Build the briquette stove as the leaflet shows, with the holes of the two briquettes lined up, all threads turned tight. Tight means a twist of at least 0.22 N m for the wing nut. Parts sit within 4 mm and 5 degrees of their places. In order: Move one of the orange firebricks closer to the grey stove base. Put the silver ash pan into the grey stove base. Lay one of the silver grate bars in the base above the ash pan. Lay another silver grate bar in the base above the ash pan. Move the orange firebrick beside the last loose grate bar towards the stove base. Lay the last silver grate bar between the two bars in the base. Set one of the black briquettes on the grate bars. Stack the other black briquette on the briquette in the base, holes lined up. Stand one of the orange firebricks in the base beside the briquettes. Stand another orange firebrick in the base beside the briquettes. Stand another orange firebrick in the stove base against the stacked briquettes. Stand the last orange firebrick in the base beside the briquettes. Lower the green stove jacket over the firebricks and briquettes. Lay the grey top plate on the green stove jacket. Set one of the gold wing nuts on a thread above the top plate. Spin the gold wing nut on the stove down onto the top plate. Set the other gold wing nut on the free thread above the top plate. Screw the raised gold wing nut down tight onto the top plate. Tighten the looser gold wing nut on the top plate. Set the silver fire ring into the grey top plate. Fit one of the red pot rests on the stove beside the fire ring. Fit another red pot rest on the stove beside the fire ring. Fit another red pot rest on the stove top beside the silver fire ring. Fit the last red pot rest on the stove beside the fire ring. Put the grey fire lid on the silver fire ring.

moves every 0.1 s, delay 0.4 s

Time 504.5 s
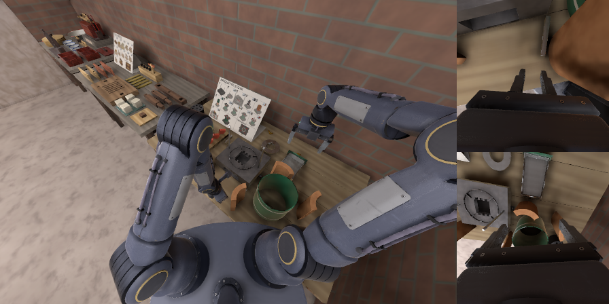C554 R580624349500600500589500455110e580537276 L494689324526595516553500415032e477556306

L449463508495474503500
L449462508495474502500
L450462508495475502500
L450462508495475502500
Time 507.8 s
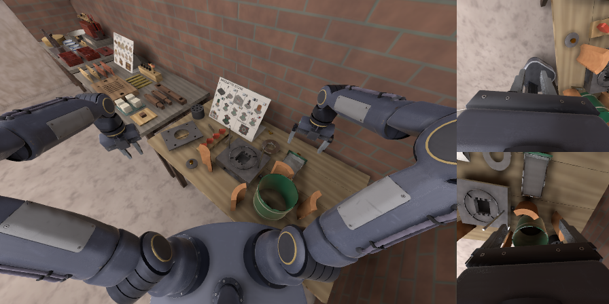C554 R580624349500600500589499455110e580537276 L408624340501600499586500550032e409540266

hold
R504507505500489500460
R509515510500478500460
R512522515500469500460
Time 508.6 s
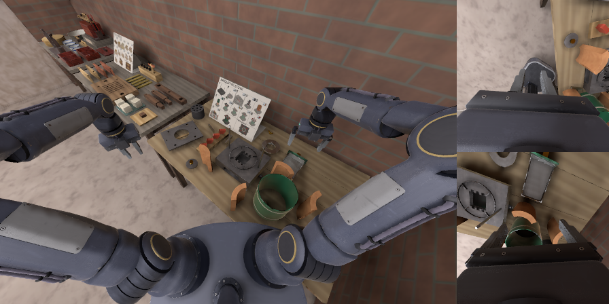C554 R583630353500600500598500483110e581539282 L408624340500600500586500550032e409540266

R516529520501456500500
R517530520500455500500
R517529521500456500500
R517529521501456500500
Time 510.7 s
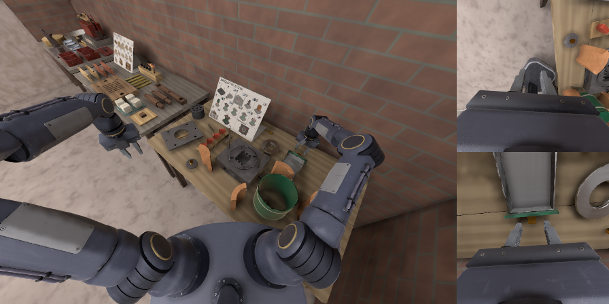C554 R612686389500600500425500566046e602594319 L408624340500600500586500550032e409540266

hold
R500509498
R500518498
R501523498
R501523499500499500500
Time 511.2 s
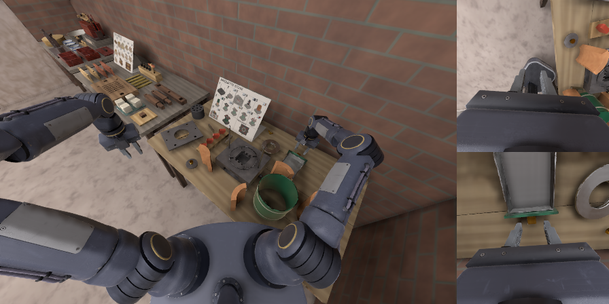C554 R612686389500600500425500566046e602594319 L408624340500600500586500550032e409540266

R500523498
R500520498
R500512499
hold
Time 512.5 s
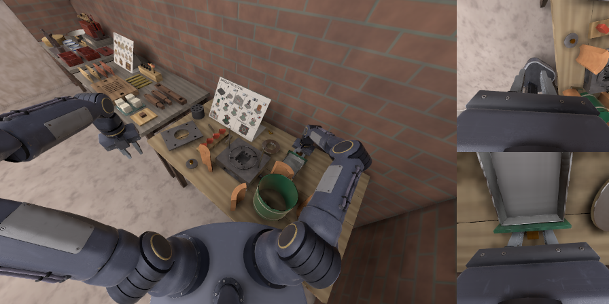C554 R612701389500600500425500566030e602604321 L408624340500600500586500550032e409540266

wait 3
R499487500
R498472501
R493457503
R487448504
R484443506
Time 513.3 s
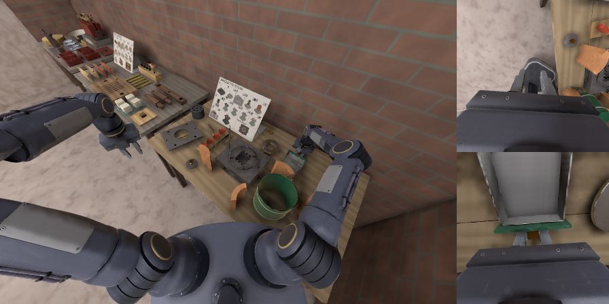C554 R612699389500600500425500566022e602602321 L408624340500600500586500550032e409540266

R484441506
R484440506
R484440506e489477497
R484440507e488481499
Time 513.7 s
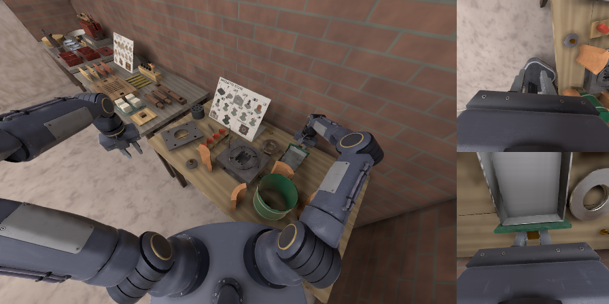C554 R607678391500600500425500566022e600589319 L408624340500600500586500550032e409540266

R483440506500501500500e486481500
R478442503500505500500
R473445498499509500500
R466454490499516500500
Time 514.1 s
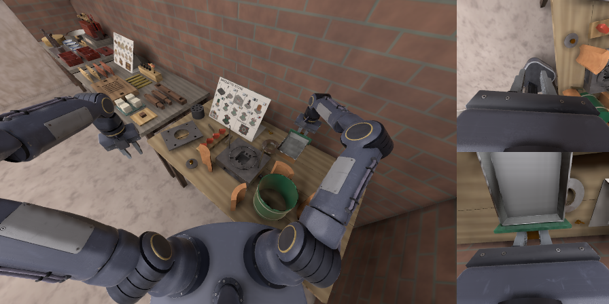C554 R600652394500600500424500566022e595578318 L408624340500600500586500550032e409540266

R458464482500523501500
R452475475500530501500
R450487469499535501500
R449496466499537501500
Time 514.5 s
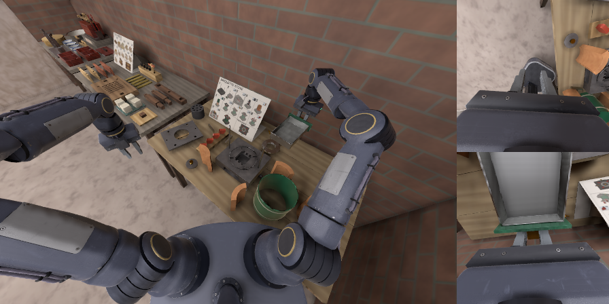C554 R588629394501600500435500576022e588567315 L408624340500600500586500550032e409540266

R450501465499537501500
R449503464499538501500
R449504465500539501500
R449503465500539501500
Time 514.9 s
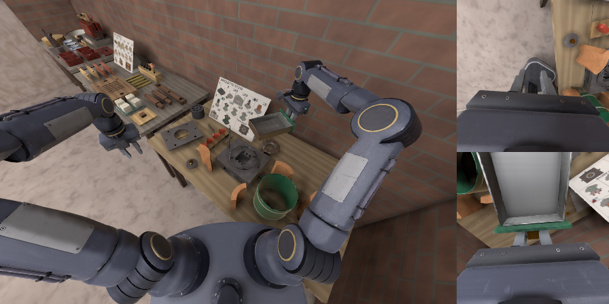C554 R567623382501600501480500598022e582553306 L408624340500600500586500550032e409540266

R450503465500538501500
R450503465500538501500
R450503465500538502500
R451504466500538502500
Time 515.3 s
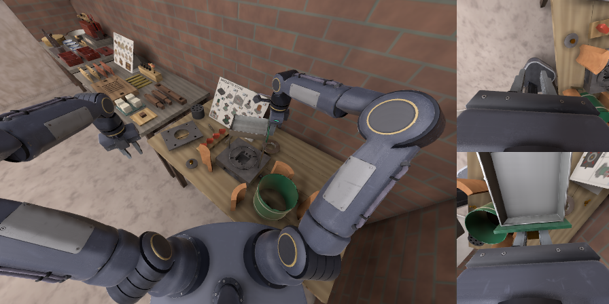C554 R544625367501600500538499593022e575545298 L408624340500600500586500550032e409540266

R451503466500538501500
R449503465500539501500e479495498
R449503465501539501500
R450504465501538501500
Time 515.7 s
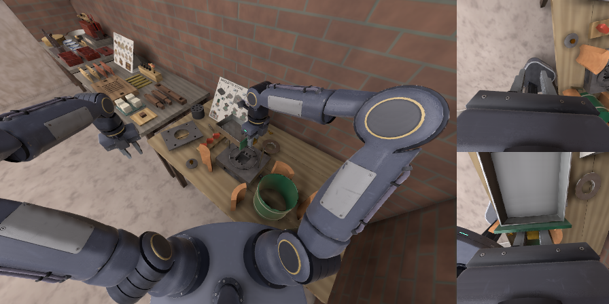C554 R522627352501600500582500557022e567540295 L408624340500600500586500550032e409540266

R449505465501538501500
R450510466501538500500
R453517468501536500500
R459529471501532501500
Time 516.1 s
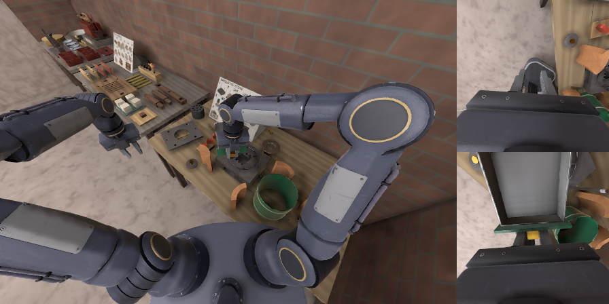C554 R500629337501600499600500502022e556538294 L408624340500600500586500550032e409540266

R467540476501526501500
R478550484501518501500
R487555491501511500500
R495558496
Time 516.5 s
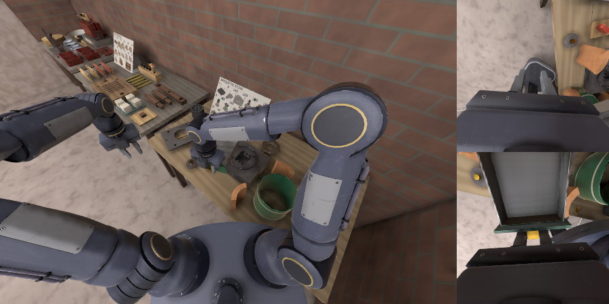C554 R481635325501600499589499455022e543538294 L408624340500600500586500550032e409540266

R500559498
R502558500501500500500e469530519
R502558500
R503550501
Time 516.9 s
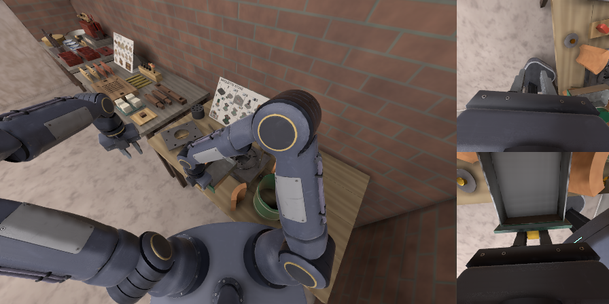C554 R472662319500600499575499434022e521546299 L408624340500600500586500550032e409540266

R503540502
R504532503
R504525503
R503513502
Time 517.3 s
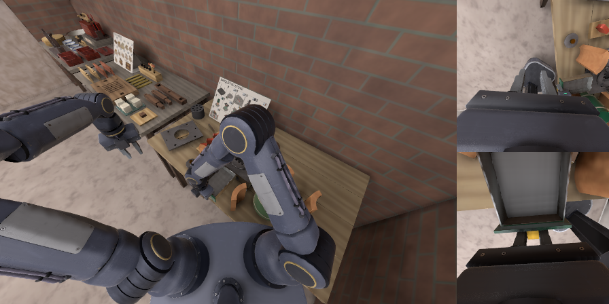C554 R472687318500600499575500434022e508560307 L408624340500600500586500550032e409540266

hold
hold
R501499499
hold
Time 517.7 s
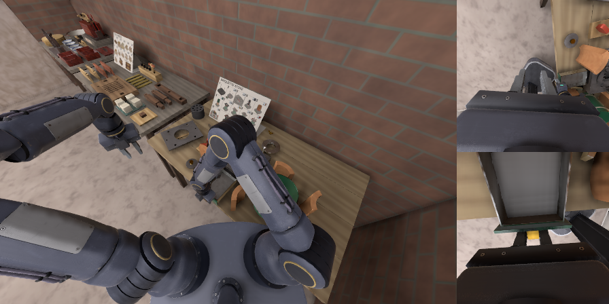C554 R473699320500600499575500434022e503568310 L408624340500600500586500550032e409540266

hold
R500498500501500499500
hold
hold
hold
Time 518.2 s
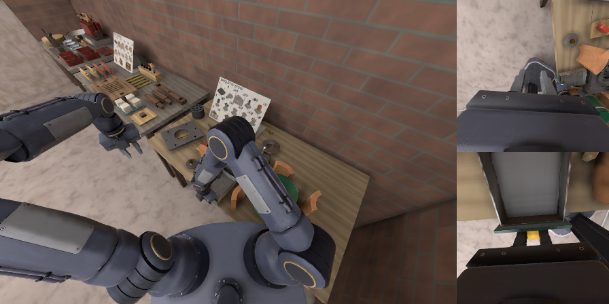C554 R473699320500600499575500434022e503568310 L408624340501600500586500550032e409540266

R501499499
R502499499
R503499499
hold
hold
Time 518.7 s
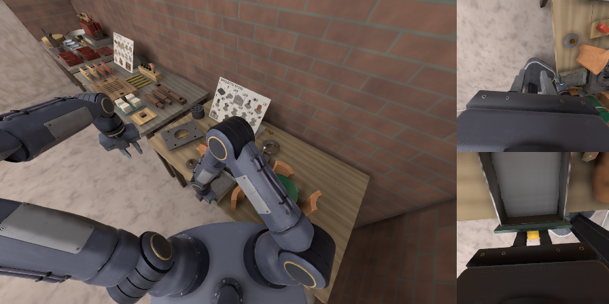C554 R473699320500600500575500434022e503568310 L408624340501600500586500550032e409540266

hold
R505500501
R509500502
R511500503
R512499505501501500500
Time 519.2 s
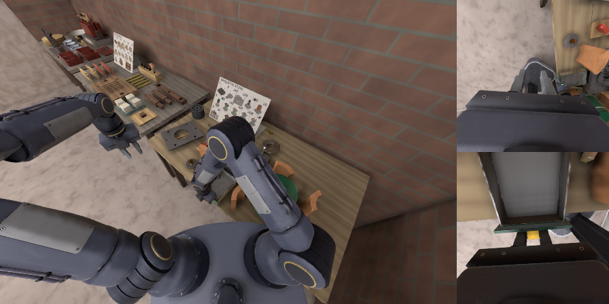C554 R474699320500600500575500434022e503568310 L408624340501600500586500550032e409540266

R516499513
R522499522
R535501535
R549502546
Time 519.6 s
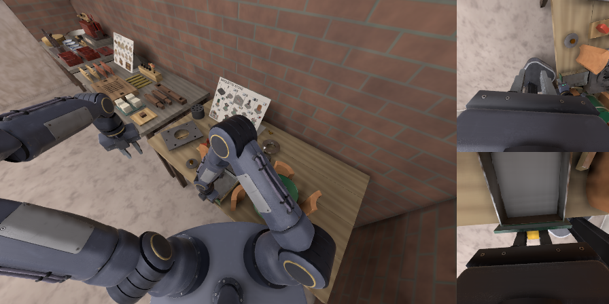C554 R477699321500600500575500434022e504568311 L408624340501600500586500550032e409540266

R502499501500500500500 B500500500
R502499501
hold
L499500499
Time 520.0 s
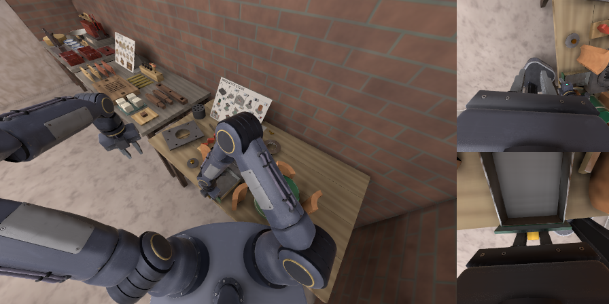C553 R478698324497600500573502432022e509568314 L409624340501600500586499550032e410540267

hold
R503500501
hold
R501500499
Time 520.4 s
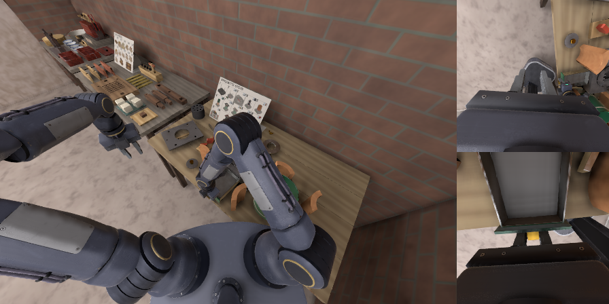C554 R477698323497600499572502431022e507567313 L408624340500600500586500550032e409540266

R500500498
R498500496
R497499495500498499500
R497499496500497499500
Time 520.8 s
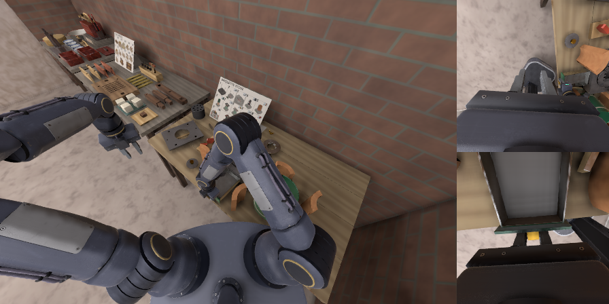C554 R477698324497600500572502431022e507568313 L408624340501600500586500550032e409540266

R497500497500497499500
R498500499500498499500
hold
hold
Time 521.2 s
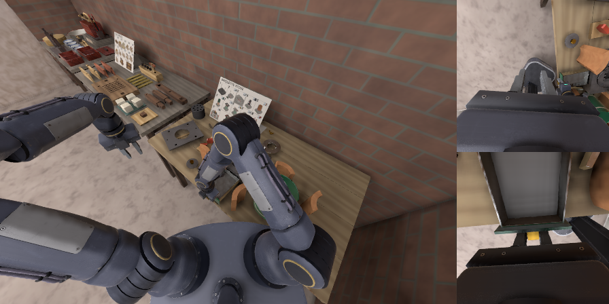C554 R476699322498600499574501433022e506568312 L408624340501600500586500550032e409540266

hold
hold
R502499501502500499500
R503499502502500498500
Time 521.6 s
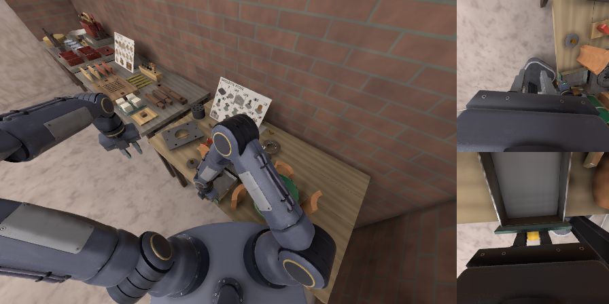C554 R475699322498600498576500435022e506569313 L408624340501600500586500550032e409540266

hold
hold
hold
hold
hold
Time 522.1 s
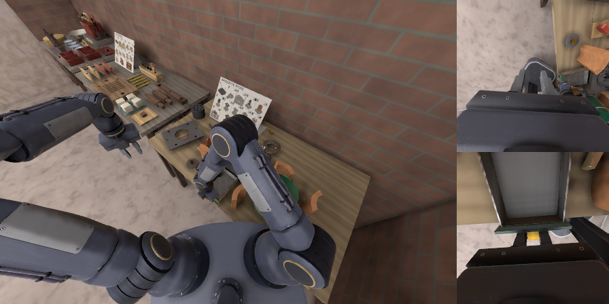C554 R475699322500600499576500435022e505568312 L408624340501600500586500550032e409540266

R502497500
R502496501501501500500
R503497502
R505499504
R507499507
R508499509
R514499515
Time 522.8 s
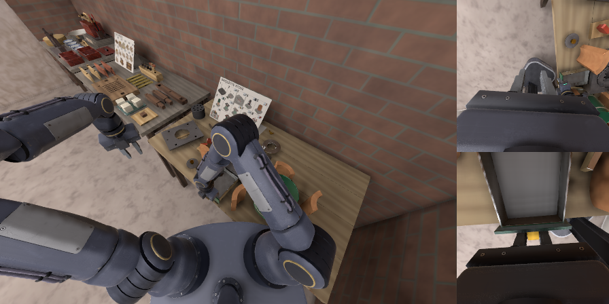C554 R476698323499600500575500434022e505568312 L408624340501600500586500550032e409540266

R520499522
R525499527
R527499529
R528499530
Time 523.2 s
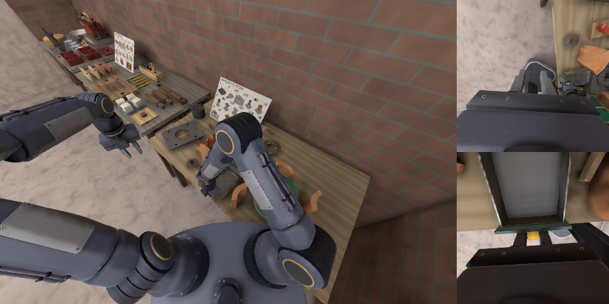C554 R479698326499600500575500434022e507568314 L408624340501600500586500550032e409540266

R527499530
R524499526
R520499522
R515499517e518505509
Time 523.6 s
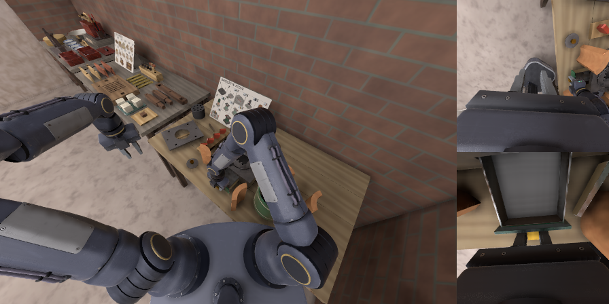C554 R490699338499600500575500434022e517569320 L408624340501600500586500550032e409540266

R511499513e514504507
R510499510e509503504
R509499508e506502502
R506499505e503502501
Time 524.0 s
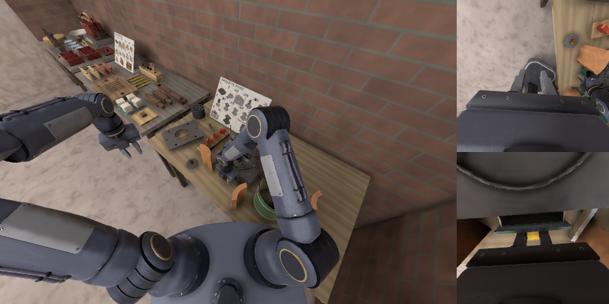C554 R500699350499600500575500434022e530571327 L408624340501600500586500550032e409540266

R502499502e500501501
Re499500500
hold
hold
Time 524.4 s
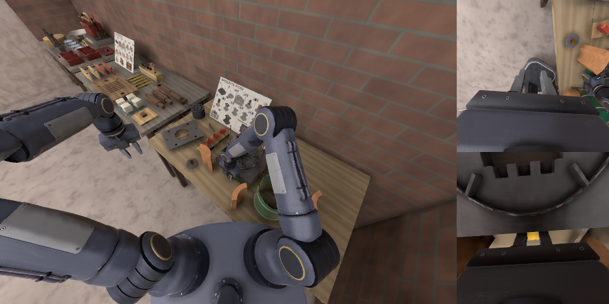C554 R503699354499600500575500434022e534572328 L408624340500600500586500550032e409540266

hold
R501499500500500500514
hold
hold
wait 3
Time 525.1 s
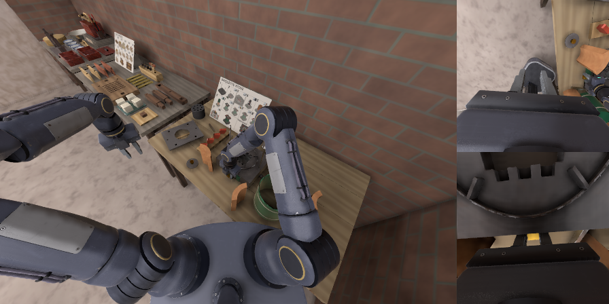C554 R503699354499600500575500434022e534573328 L408624340501600500586500550032e409540266

R502493499 L500506500500496500500
R501479498 L497517502500490500500
R502464498 L495531503500482500500
R504453498500501500500 L493543504500475500500
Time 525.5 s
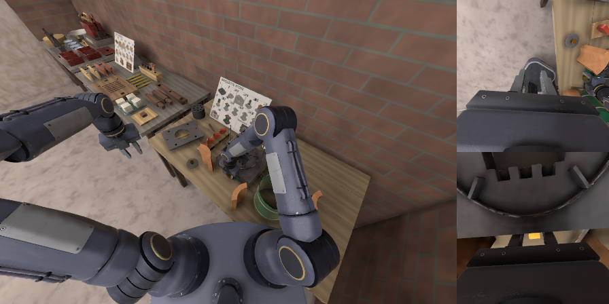C554 R503699354499600500575500434036e534572328 L408624340501600500586500550032e409540266

R513448499500503500500 L491550506500471500500
R526449500500504500500 L490552507500470500500
R537449501499504500500 L490553507501468501500
R540451501499504500500 L490552506501468501500
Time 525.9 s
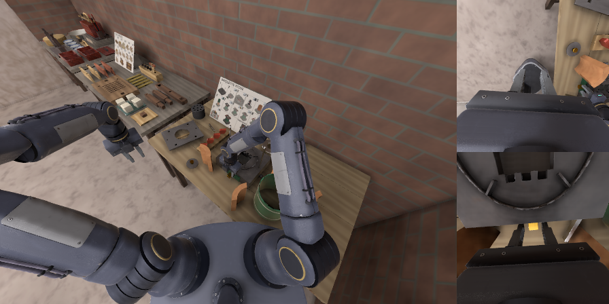C554 R504684354499600500574501433036e538562322 L406637342501600500570500571032e406544272

R543451501500504500500 L490554506500468500500e489526530
R543453501500504499500 L490552507500470500500e490528529
R543452502499504499500 L491546505500473501500e494525527
R542453502499504500500 L494534504501479501500
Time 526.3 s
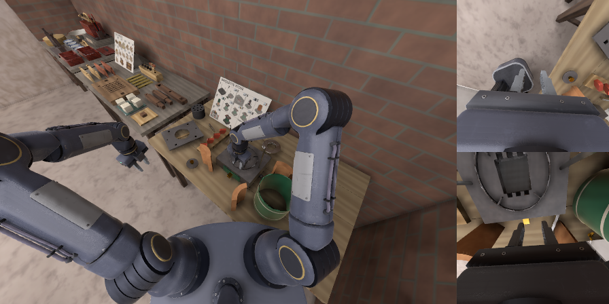C554 R518662354499600500570501429036e553548310 L401661345500600500530500595032e402552285

R543452502500504500500 L496522502501486500500
R542452502500504500500 L498509500
R545454501500505500500
R549460498500505499500 L500499500500500501500
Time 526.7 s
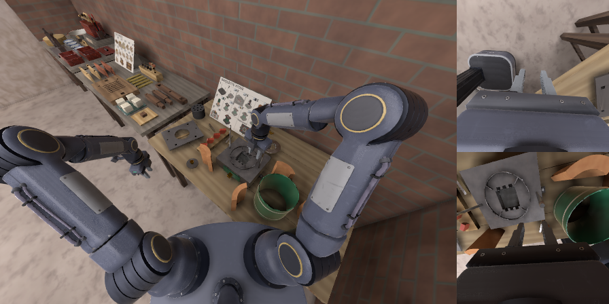C554 R537641355499600500566501425036e566540295 L397681348500600500490500600032e399563297

R552476493500504499500
R555497488500504500500
R551510486500504500500
R540513487500503499500
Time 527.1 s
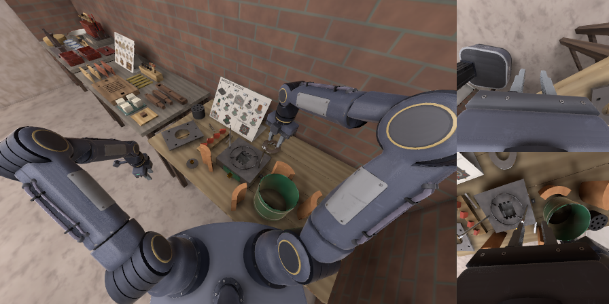C554 R554623356499600501561501421036e572537286 L396684348500600500485500599032e398565298

R526510491500502499500
R511505496
hold
hold
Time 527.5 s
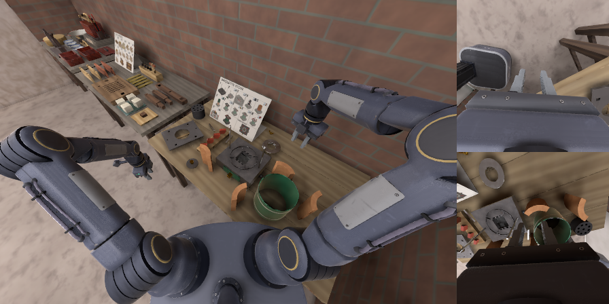C554 R576622351499600501556501417036e577536278 L396684348500600500485500599032e399565298

hold
hold
hold
R499499500
hold
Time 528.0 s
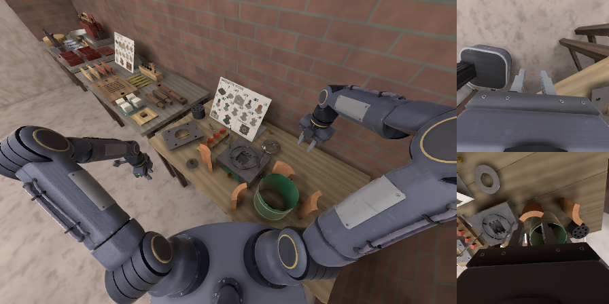C554 R581624349500600501555500417036e578536276 L396684348500600500485500599032e399565298

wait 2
B500502498
B501506492
R500500499 B503512484
L500500499 B504519475
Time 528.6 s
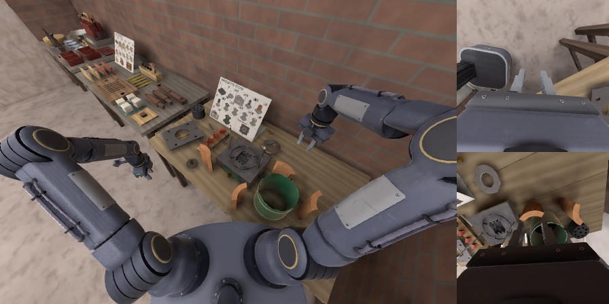C554 R580624349500600501555500417036e578536276 L396684348500600500485500599032e399565298

B506525467
B508530458
B509535452
B510541445
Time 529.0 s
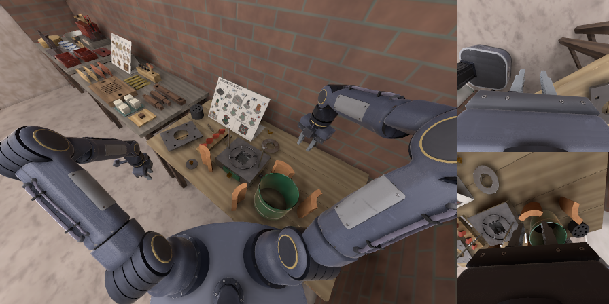C554 R580624349500600501555501417036e577536276 L396683348500600500485500599032e398565300

B512545439
B513549433
B514552428
B515555424
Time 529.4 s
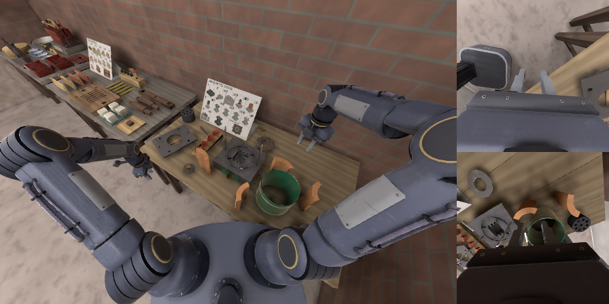C554 R580624349500600501555501417036e576536275 L396683348500600500485500599032e397565301

B516557422
B517559419
B517559419
B517560418
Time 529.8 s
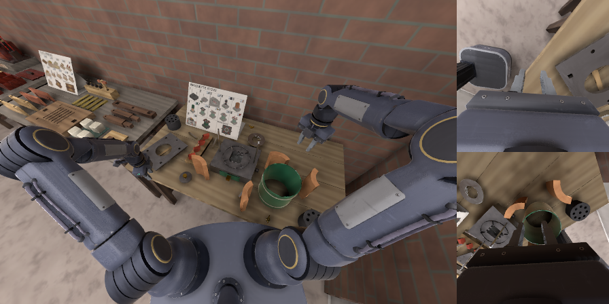C554 R580624349500600501555501417036e576536275 L397684348500600500485500599032e397565302

B516558421
B516556423
B515554425
B514553427
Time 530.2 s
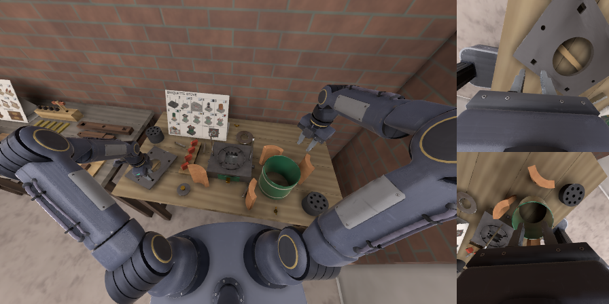C554 R580624349500600501555501417036e575536275 L397684348500600500485500599032e397565302

B513549433
B512546437
B511542443
B509536452
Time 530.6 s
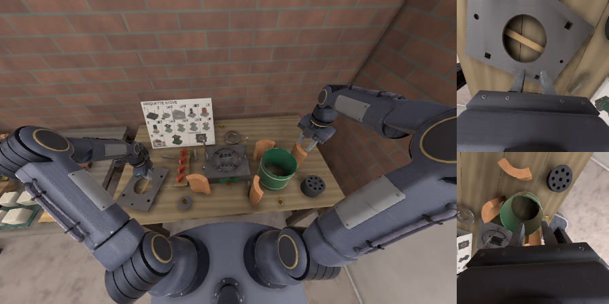C554 R580624349500600501555500417036e576536275 L397684348500600500485500599032e398565301

B508530459
B506524466
B504519473
B503513483
